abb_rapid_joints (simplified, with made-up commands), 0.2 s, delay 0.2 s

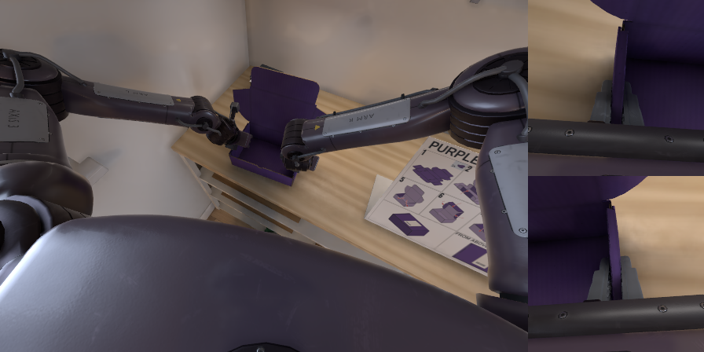R joints 98 1 -128 95 -59 -29 13, 518 -12 48, 56 -8 -82, -14 -99 -1, 11. L joints 90 52 -123 105 -31 -29 -56, 552 219 38, 55 -7 -83, -13 -99 0, 9. Torso joints 739. Base. Camera 115 17 631, 45 12 -88, 26 -97 0
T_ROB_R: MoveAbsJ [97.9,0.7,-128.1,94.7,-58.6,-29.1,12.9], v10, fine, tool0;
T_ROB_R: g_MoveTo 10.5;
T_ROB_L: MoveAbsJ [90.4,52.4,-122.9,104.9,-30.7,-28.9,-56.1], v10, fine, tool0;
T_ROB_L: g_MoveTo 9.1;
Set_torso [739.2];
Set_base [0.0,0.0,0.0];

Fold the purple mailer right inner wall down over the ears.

T_ROB_R: MoveAbsJ [97.7,0.3,-128.0,94.0,-59.3,-28.9,13.2], v20, fine, tool0;
T_ROB_R: g_MoveTo 7.5;
T_ROB_L: MoveAbsJ [89.3,52.7,-123.9,104.7,-26.8,-30.1,-58.6], v30, fine, tool0;
T_ROB_L: g_MoveTo 7.2;
Set_base [-0.1,0.1,0.0];
